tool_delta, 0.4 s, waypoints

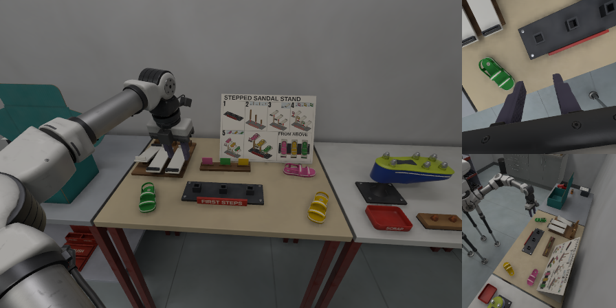R -156 366 546, 5 98 18, 97 -1 -22, 41. Base. Camera 591, 0 56 83, 100 0 0

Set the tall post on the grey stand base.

R517498505503502483500
